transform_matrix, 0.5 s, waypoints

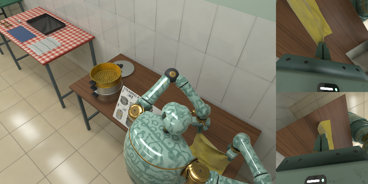R 408 -252 221, 0 0 -100, -100 -1 0, 2. L 406 -2 220, -1 -12 -99, -69 72 -8, 2. Base. Camera -405 -419 1462, 41 56 -72, 80 -59 -1
right matrix: 0.006 -1.000 -0.002 0.408 -1.000 -0.006 -0.001 -0.252 0.001 0.002 -1.000 0.221; gripper: 0.002
left matrix: -0.721 -0.693 -0.007 0.406 -0.688 0.717 -0.116 -0.002 0.086 -0.078 -0.993 0.220; gripper: 0.002
base: 0.000 0.000 0.000

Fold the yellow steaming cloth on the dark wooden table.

right matrix: 0.003 -1.000 0.006 0.486 -1.000 -0.003 -0.006 -0.248 0.006 -0.006 -1.000 0.151; gripper: 0.000
left matrix: -0.726 -0.688 -0.009 0.484 -0.683 0.722 -0.112 0.003 0.084 -0.075 -0.994 0.150; gripper: 0.004
